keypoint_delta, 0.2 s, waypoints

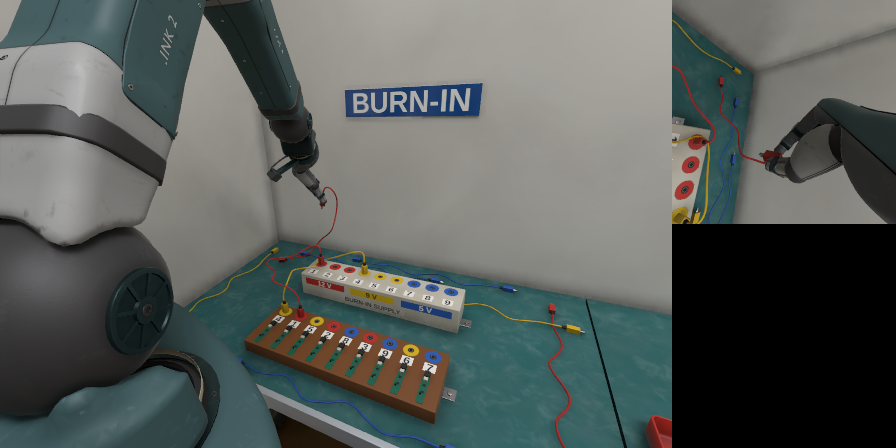R -52 255 772, 45 88 17, -40 3 92, 1, tips 17 35 125, 16 57 126, 7 45 62. Base. Camera 508, -2 39 92, 100 6 0

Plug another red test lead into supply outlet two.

R518550486502498502506498493t501511497i501489496 B500500500
